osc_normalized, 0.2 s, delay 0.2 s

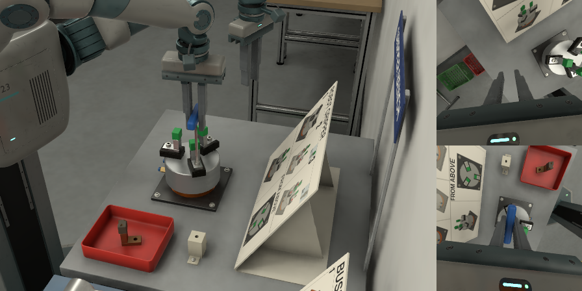R 506 157 229, 0 0 -100, -93 -37 0, 17. L 496 416 227, 0 0 -100, -9 -100 0, 28. Base. Camera 1092 -637 877, -45 68 -58, 84 55 0

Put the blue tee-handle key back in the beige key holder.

[0.003, -0.010, 0.031, 0.011, 0.009, 0.467, 1.00, 0.000, 0.000, 0.000, 0.000, 0.000, 0.000, 0.57, 0.000, 0.000, 0.000]
